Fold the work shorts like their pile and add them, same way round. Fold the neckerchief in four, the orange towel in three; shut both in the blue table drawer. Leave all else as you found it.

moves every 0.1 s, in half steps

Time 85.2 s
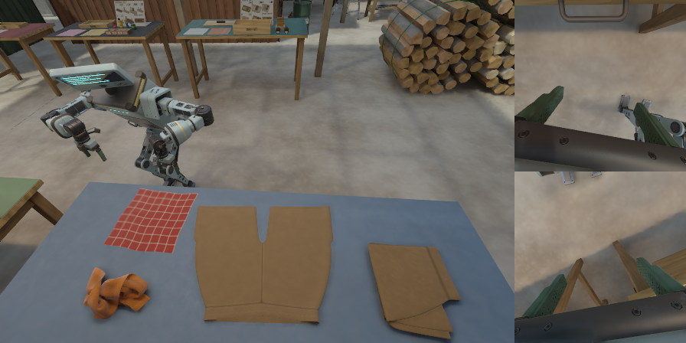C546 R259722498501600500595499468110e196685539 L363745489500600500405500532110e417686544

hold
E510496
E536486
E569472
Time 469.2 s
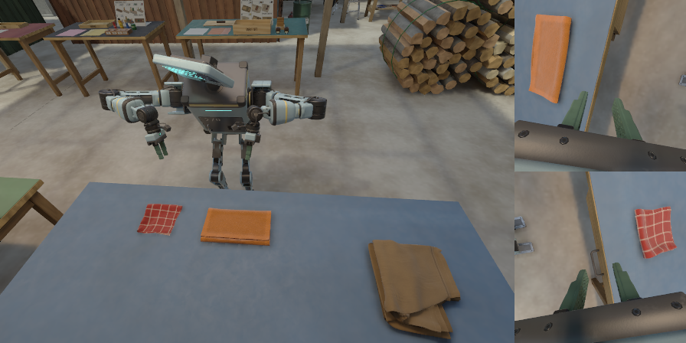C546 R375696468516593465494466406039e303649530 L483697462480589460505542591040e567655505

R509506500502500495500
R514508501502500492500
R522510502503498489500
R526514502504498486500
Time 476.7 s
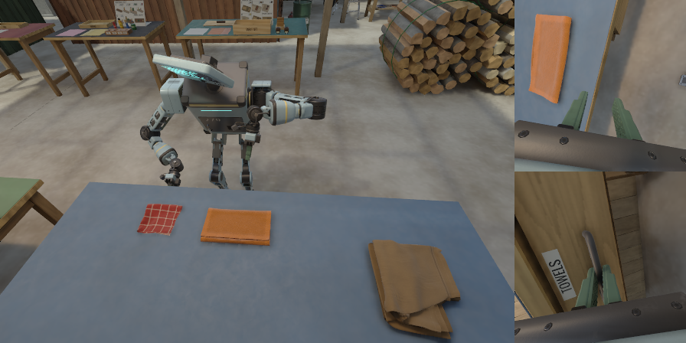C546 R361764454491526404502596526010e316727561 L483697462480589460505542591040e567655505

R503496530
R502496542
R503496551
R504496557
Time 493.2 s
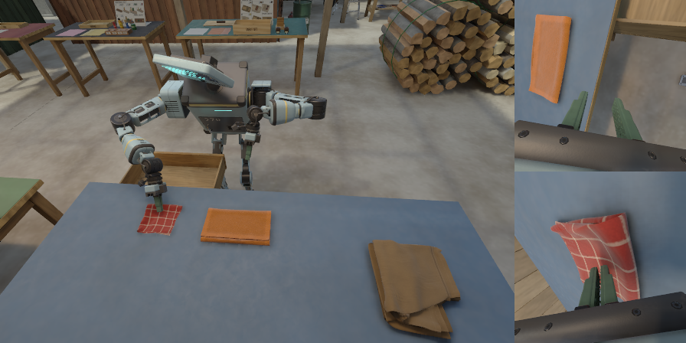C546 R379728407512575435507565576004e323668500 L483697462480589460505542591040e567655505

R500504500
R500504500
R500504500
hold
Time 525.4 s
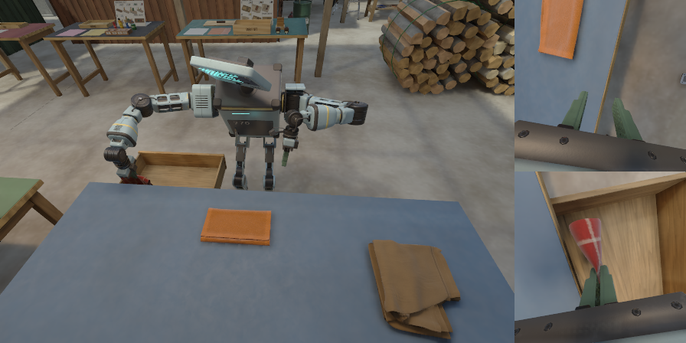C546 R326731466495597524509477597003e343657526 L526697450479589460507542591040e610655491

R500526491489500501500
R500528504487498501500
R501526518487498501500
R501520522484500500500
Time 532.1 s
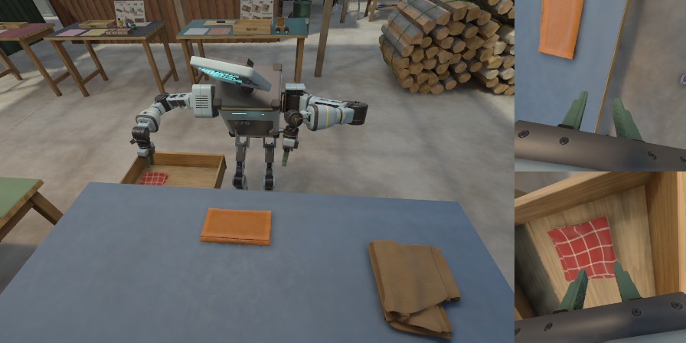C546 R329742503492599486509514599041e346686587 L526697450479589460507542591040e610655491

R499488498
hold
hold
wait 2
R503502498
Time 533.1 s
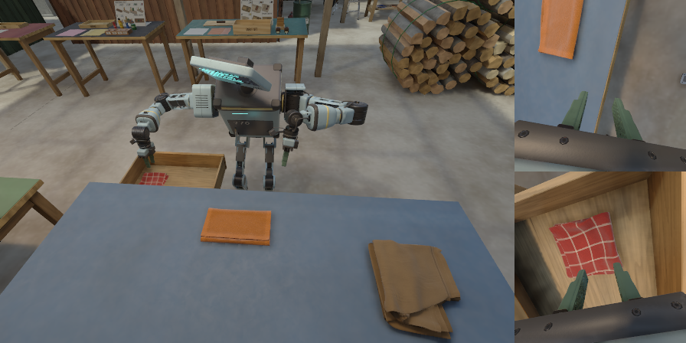C546 R331742501494599486510515598041e346687586 L526697450479589460507542591040e610655491

R520506486499502494500e500514491
R523506484498502492500e500518488
R526504481496502493500e500518488
R529504479496502493500e500518484
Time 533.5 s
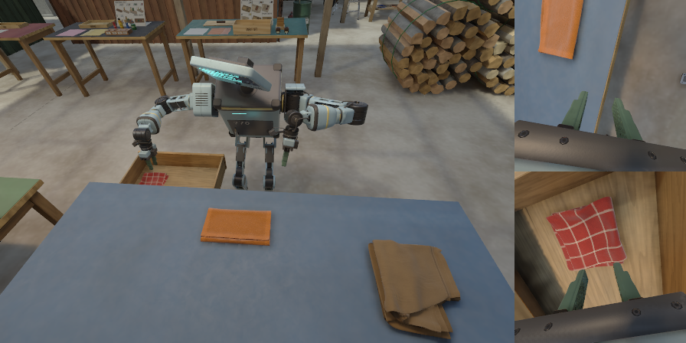C546 R335743498499599484512516598041e346690584 L526697450479589460507542591040e610655491

R535504476497502490500e500520484
R537504472496502489500e500520484
R539504471496500489500e500522479
R541500470496500489500e501522477
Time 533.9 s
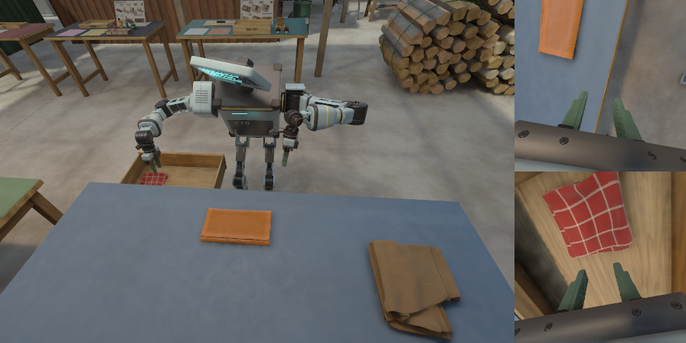C546 R343744493505598481514518597041e346695580 L526697450479589460507542591040e610655491

R544498468496500489500e500520475
R548498466496500489500e500522472
R549496465496500489500e501522469
R550492463496500489500e499520466
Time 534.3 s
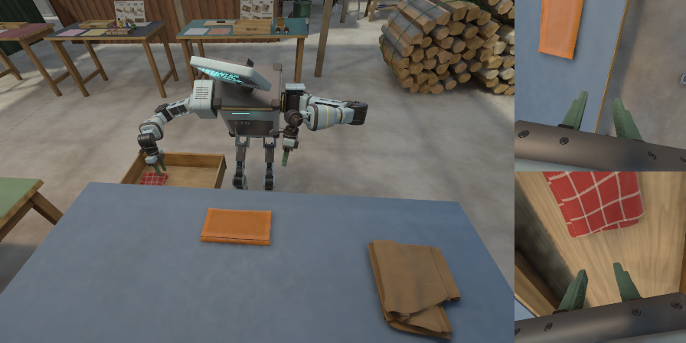C546 R354743485514597479516519597041e346699574 L526697450479589460507542591040e610655491

R553490463498498488500e500520463
R555486464499498489500e501520461
R555484464497498490500e501516461
R555482464497496490500e500512459
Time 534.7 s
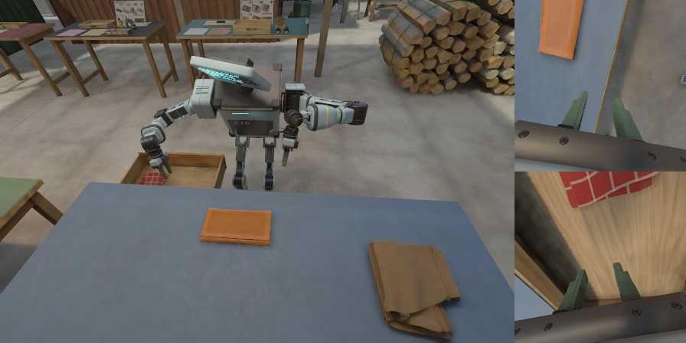C546 R366741477522595477516519597041e346703566 L526697450479589460507542591040e610655491

R554478465499496489500e499510457
R555476467500496491500e500508456
R554474469498496492500e500504456
R554472469499496494500e500502456
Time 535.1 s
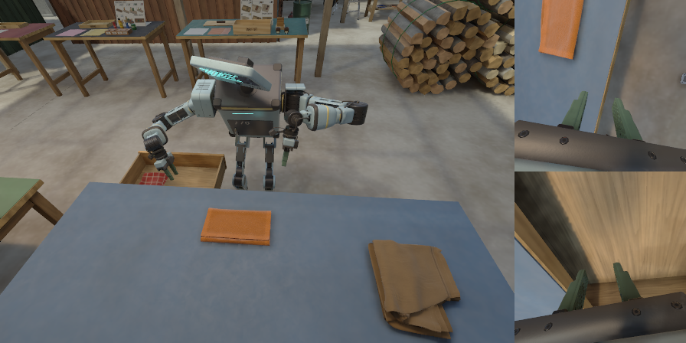C546 R377736470529593477515519597041e346704556 L526697450479589460507542591040e610655491

R554472474499496494500e501500453
R551468476500494496500e499496454
R548468480501494497500e499492454
R545468482499496498500e500488456
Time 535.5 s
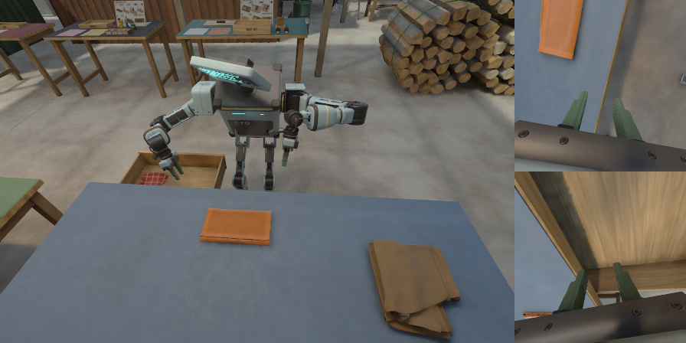C546 R388729465532592479512519598041e346704545 L526697450479589460507542591040e610655491

R543468483500496500500e500486459
R540468486500496500500e500482459
R537468488501496502500e498478460
R534468490501496502500e499476462
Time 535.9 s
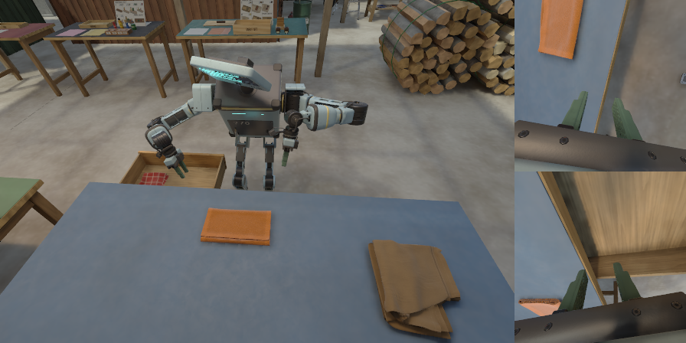C546 R397722462532592480509518598041e346700536 L526697450479589460507542591040e610655491

R530468492502496503500e499478466
R527472494500498504500e500474468
R523472496501498506500e499472470
R520472498501498506500e499470473
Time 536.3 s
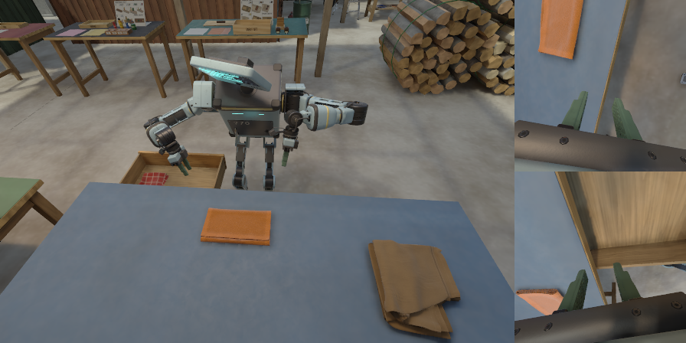C546 R403717461530593481507518598041e346694529 L526697450479589460507542591040e610655491

R520474498501500506500e498470476
R516476500501502506500e501472477
R513476502501500506500e502472478
R510480501501500506500e501472481
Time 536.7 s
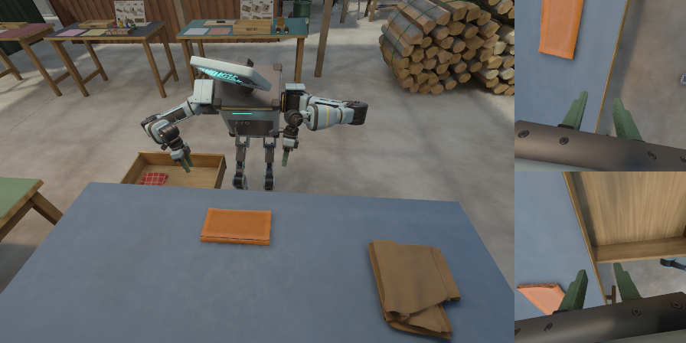C546 R407710461525595482506517598041e346688523 L526697450479589460507542591040e610655491

R507482501499502507500e502472483
R505482502499502507500e501470486
R505482502501502506500e499474489
R504484502501502506500e502478487
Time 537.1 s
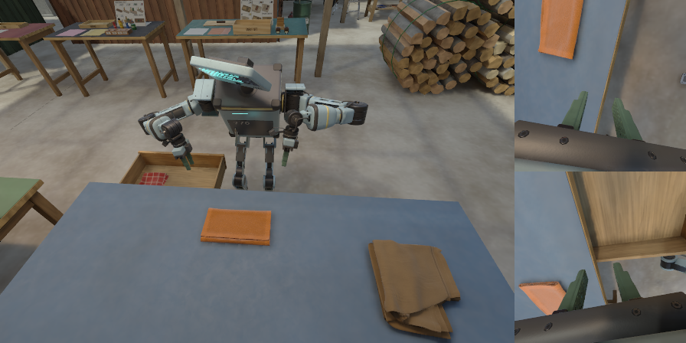C546 R408706461519596482506517598041e346682520 L526697450479589460507542591040e610655491

R502486503500502504500e501480493
R502488503500502504500e498480497
R501488502498502505500e498482497
R501490502500502504500e500484496
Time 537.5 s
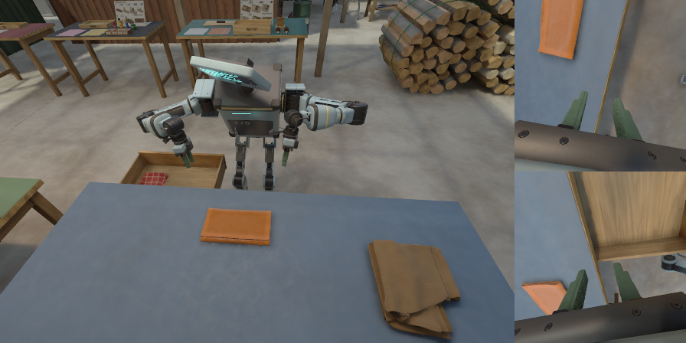C546 R409704462516597482507517598041e346677519 L526697450479589460507542591040e610655491

R499492503500502504500e502488495
R498494501e501490497
R500496500501502502500e499492498
R500496500
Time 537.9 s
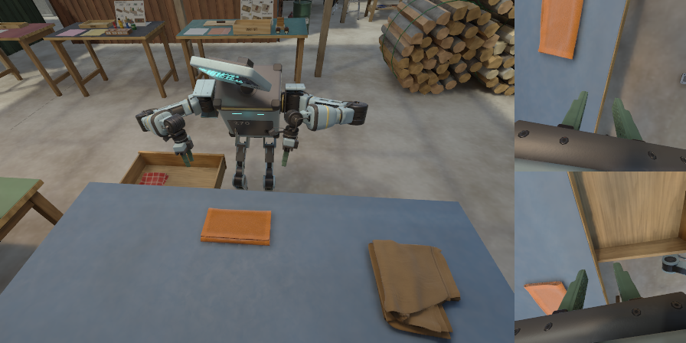C546 R408702462513597482508517598041e346675518 L526697450479589460507542591040e610655491

hold
hold
R510500485 L494500490502500499503
R523502468501500502505 L488502479506500499507
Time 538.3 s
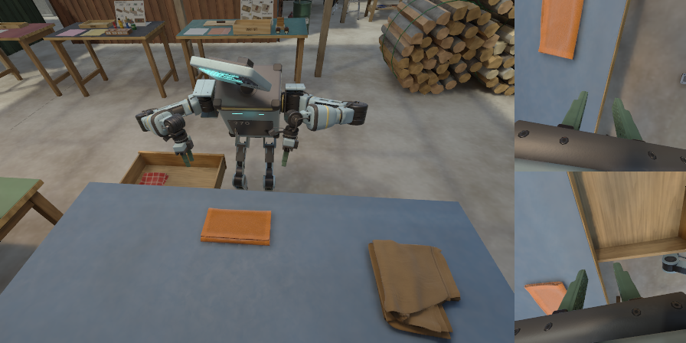C546 R409702461513598482509517598041e347675517 L525697449479590461507542591043e610655490

R538506449504500502500 L482508464511500499500
R546508435505500502505 L478510453512500498504
R550510430504500500500 L473514449514500497500
R551514432504500500505 L473518449513500495505
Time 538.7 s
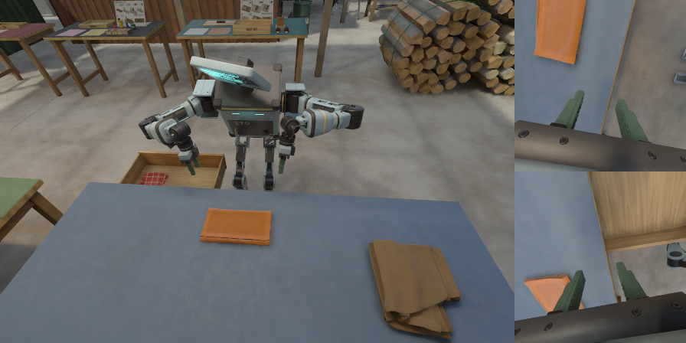C546 R417703450512598485508514599050e357677502 L521699441481593468508534594051e602655482

R549516433505500502500 L472522447513500495500e452498460
R548518431505500502504 L471524445514500497504
R548522431504500500500 L470526443514498497500
R548524431504500500503e563498453 L470530443516498496500
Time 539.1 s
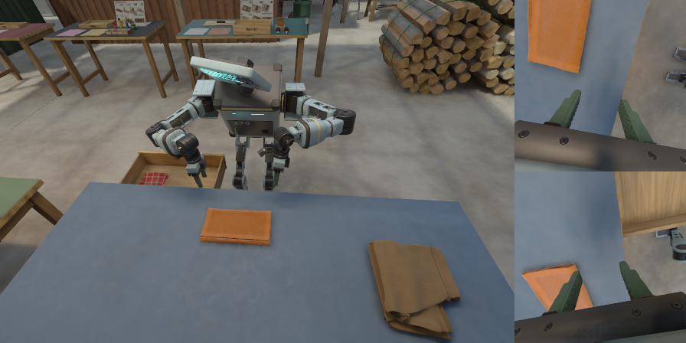C546 R429708433512599491508509599059e370678488 L514705428484597480508522597060e591656473

R548528434505500502500e567494455 L469534442516500496500
R546530435505500502500 L468538440514500497504
R543536439505500502500 L469548442514500497500
R538540442505500502503 L470552443514500497500
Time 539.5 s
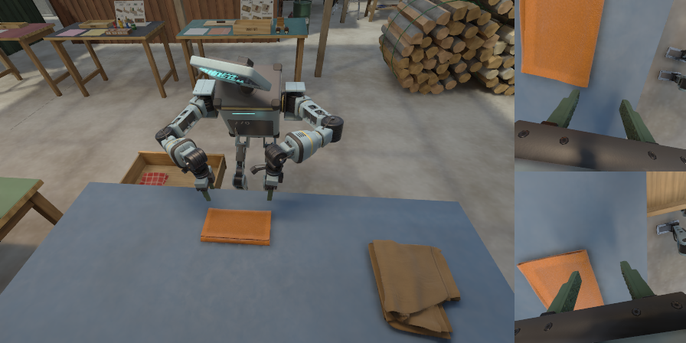C546 R439714419511599496508503600062e386678479 L508714415487599492509509599064e576660465

R535544448504500500500 L471556445513500495500
R532544452504500500500 L472556447511498496500
R524538461503500501500 L478548457510498497500
R517526474503500501500 L486534471506500499503
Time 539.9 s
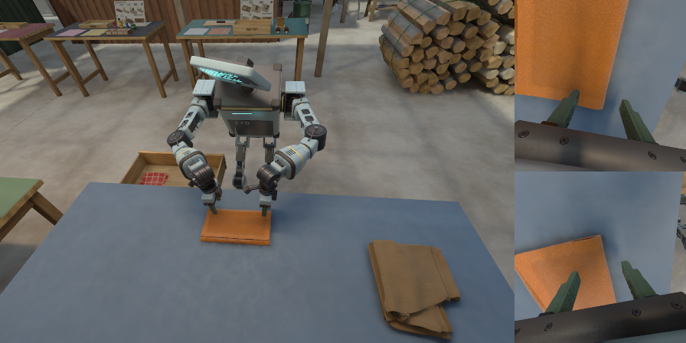C546 R446723409510599500508499600065e401679474 L502726404489599502508499600064e558667460

R509514488 L494516485
R502504496 L497504495
hold
hold
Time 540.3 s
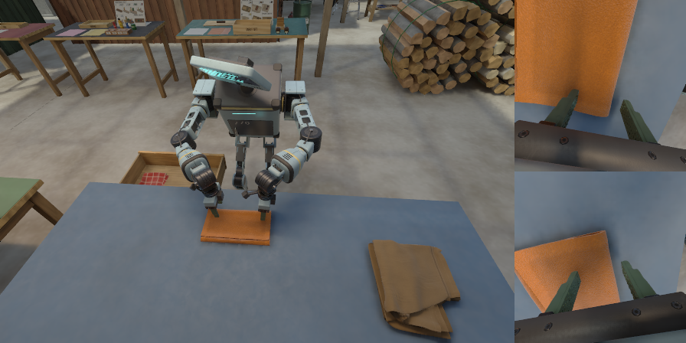C546 R447725407510599501508499600065e404679473 L501728402489599503509498600067e555668460

hold
hold
hold
R497502499500500500503 L500502500500500500503
R495506498500500500508 L499506498500500500507
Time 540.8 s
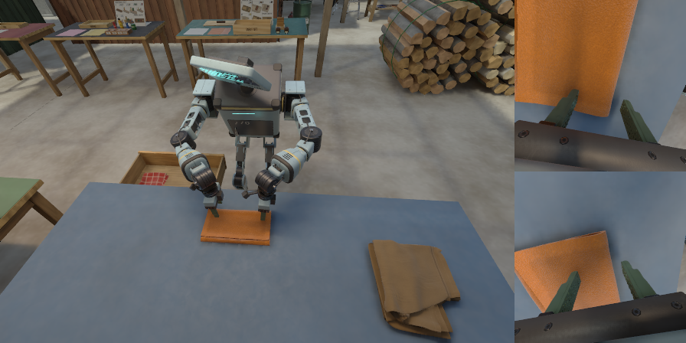C546 R447725407510599501508499600065e404679473 L501728402489599503509498600067e555668460

R495510498 L497510499
R494514497500502500504 L497510499500500500504
R492514498 L497512499
R492512498500500500503 L496512498
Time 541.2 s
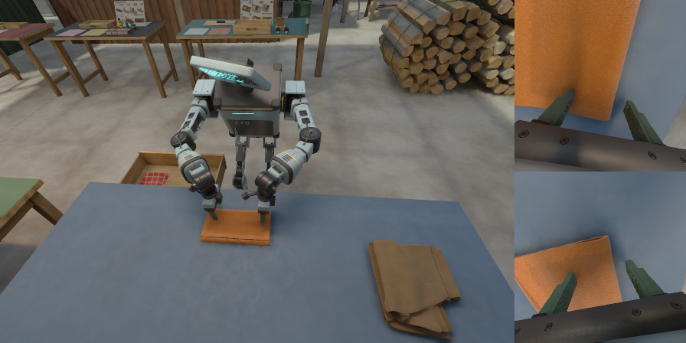C546 R445728406510599501509499600077e404680473 L501731402489599503509498600078e554670460

R495510498 L497510499
R497508499 L497506499
R497504499 L498504501
L498502501499500498503
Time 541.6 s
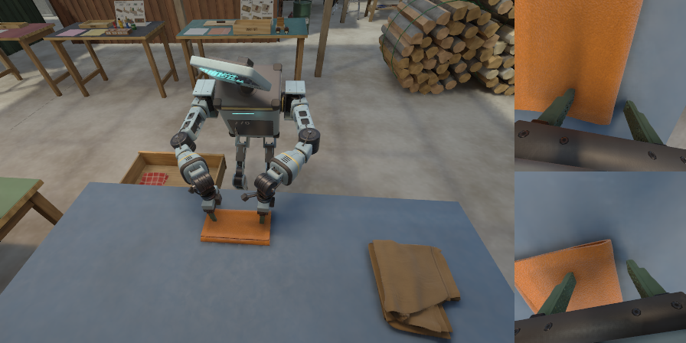C546 R444729406510599500509499600080e403681474 L500732402489599503509498600078e553670460

hold
hold
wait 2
R500502500
L500502500
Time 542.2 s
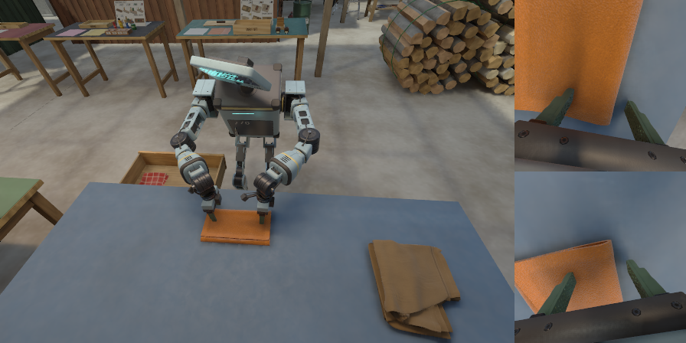C546 R444729406510599500509499600080e403681474 L500732402490599502509499600081e553670460

R500504500
R502504499 L500504500
R503504501 L500504500
R501504502 L500504500
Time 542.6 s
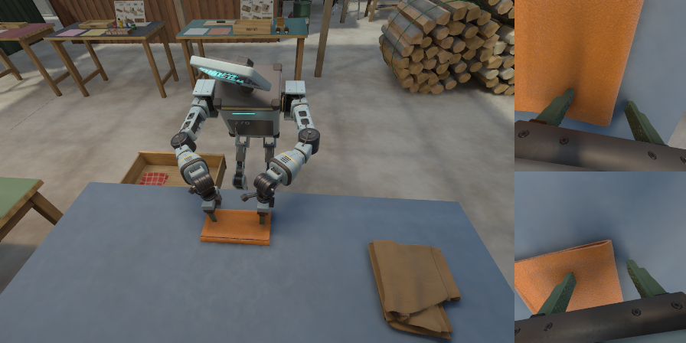C546 R445730406510599500509499600080e404682474 L500733402490600502509499600081e553671460

R500504500 L500504500
R500504500
R500504500 L499504498
L497504499
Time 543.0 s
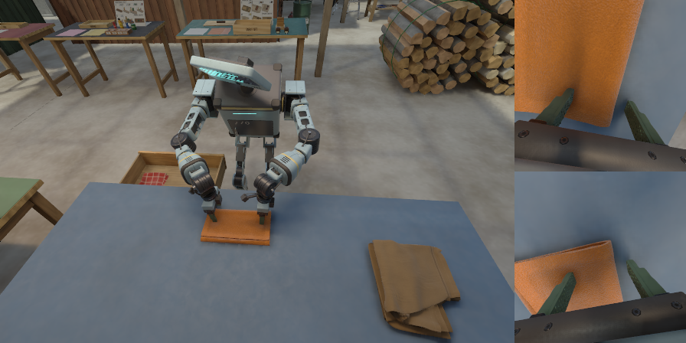C546 R445731406510599500509499600080e403682474 L500733402490600502509499600081e553671460

R500504500 L498504501
hold
hold
R500502500502500499500
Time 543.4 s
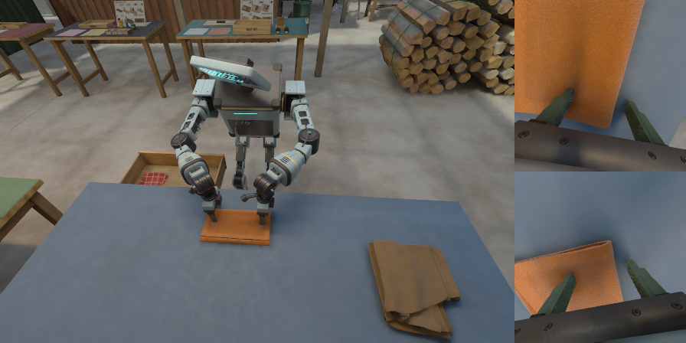C546 R445731406510599500509499600080e403682474 L500734402490600502508499600081e553671460

hold
hold
R500502504 L499502503
R500504509 L500504509
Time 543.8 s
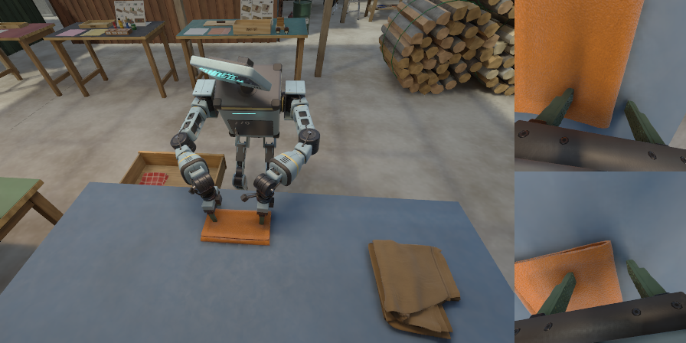C546 R445731407510599500509499600080e403682474 L500734402490600502509499600081e553671460

R501504518 L503504517
R502502529 L504502528
R503502537 L505502536
R504504544 L507504544
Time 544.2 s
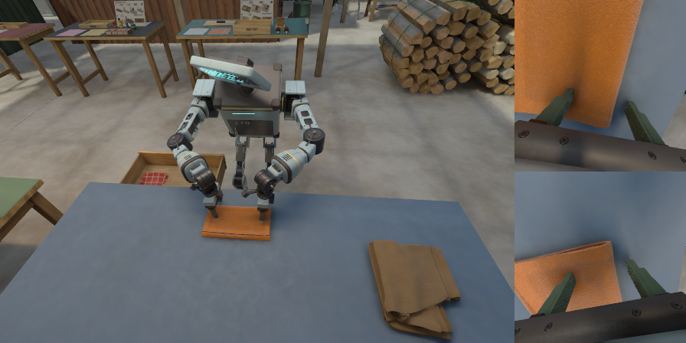C546 R445731413510599500509499600080e398684475 L500734409490600501509499600081e559671461

R504504548 L507504549
R504502551 L507502549
R504502551502500499500 L505504550
R504502548 L505504550
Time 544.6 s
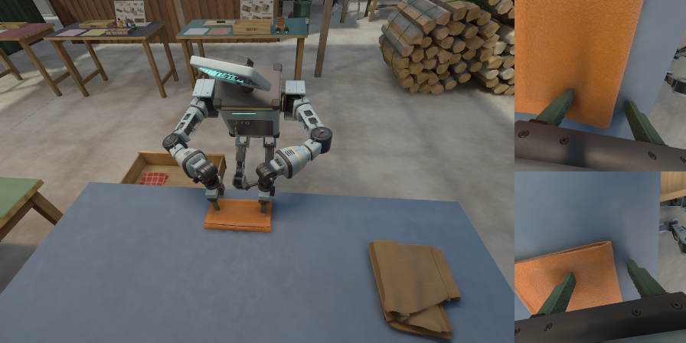C546 R446731423510599500509499600080e390687479 L501734419490600501509499600081e567671462

R504504548 L505504550
R504504551 L507504549
R504502551 L507504549
R504502551 L505502550
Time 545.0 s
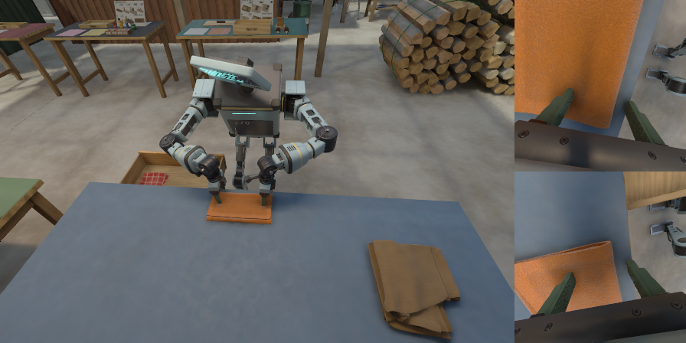C546 R447731433510599500509500600080e385690482 L502733429490600502509499600081e573671464

R504502551 L505504550503500501500
R505502550 L507504549
R505504550 L507502549
R504504551 L508502551
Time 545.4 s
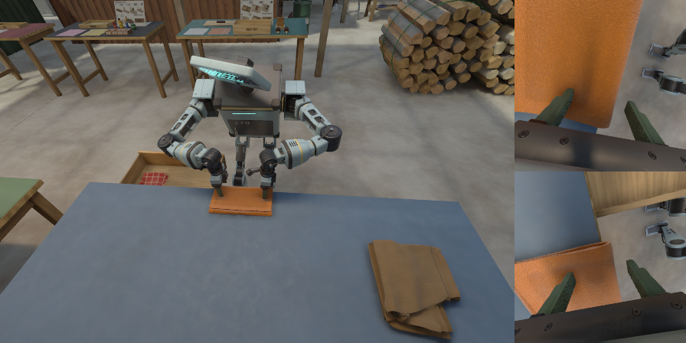C546 R448731443510599500509499600080e380692485 L503733438490599502509499600081e579672466

R503502546 L506504547
R502502540 L505504541
R503502533 L504502532
R502504524 L504502523
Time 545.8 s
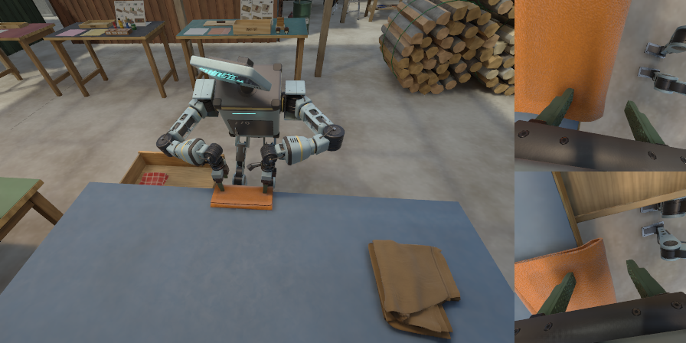C546 R449731452510599500509499600080e378693487 L504733448490599502509499600081e582672467

R501504513 L503504514
R499502507 L501504506
hold
hold
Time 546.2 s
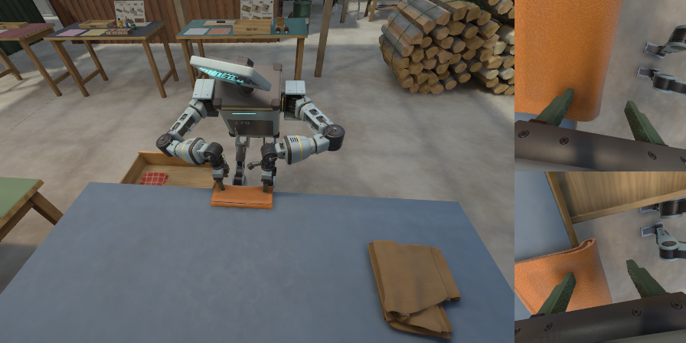C546 R449731453510599500509499600080e377694488 L504733449490599502509499600081e582672468

hold
hold
hold
hold
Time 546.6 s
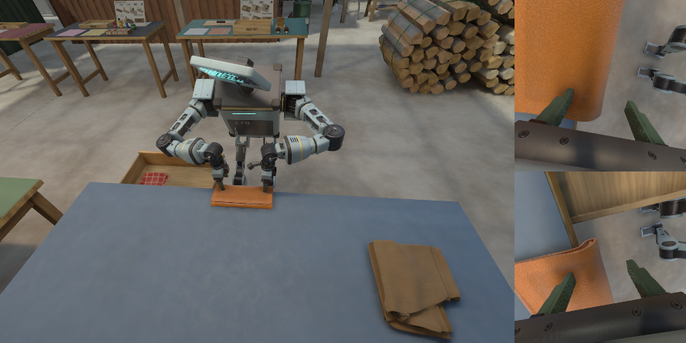C546 R449731453510599500509499600080e377694488 L504733449490599502509499600081e582672468

hold
R499498503495500498500 L501500502494500501500
R499494503487500501503 L502496499485500502503
R499496503479502503500 L502498499478498501500
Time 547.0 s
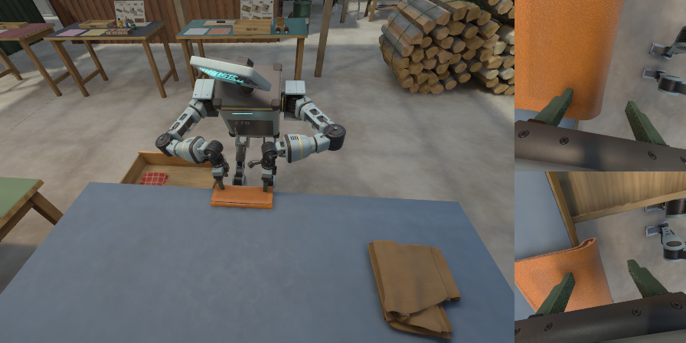C546 R449731453510599495509504600083e376694488 L504733449489599497509504600083e584672468

R500500500471502505500 L501500497470498501500
R499506498468500504500 L498504497466500501500
R501510497466500505500 L498508497466500501500
R500512496467502507500 L498510497466498501500
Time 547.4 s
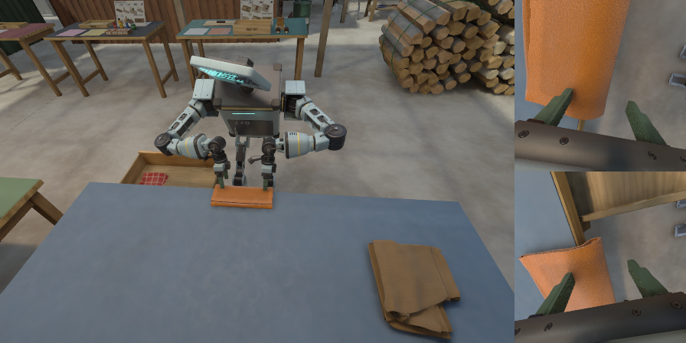C546 R449732453506596472509528596083e374695491 L504734448490596473508528596084e585673469

R500512496467502507500 L500512496466498501500e495508498
R500512496466502505500 L499510494468500500500e494508497
R500510496468500504500 L499508494466500501500e492514498
R499508494468500504500 L499508494466498501500
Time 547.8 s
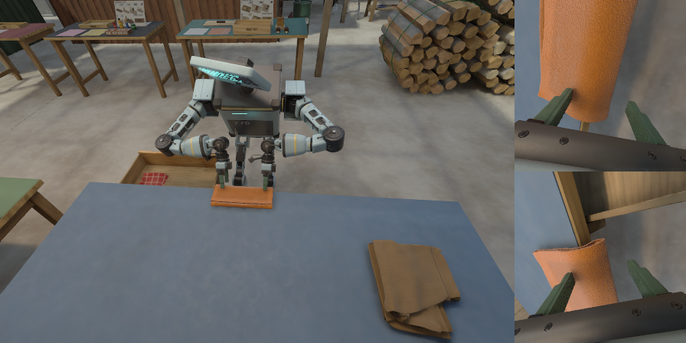C546 R448734452501585447508553584083e373698492 L504737447491584447507554584084e584675469

R500508491466502505500 L498508492467498503500
R499510489466504505500 L497508490467498503500
R500508488466502505500 L498506488466498501500
R500508488466502505500 L498506488466498501500
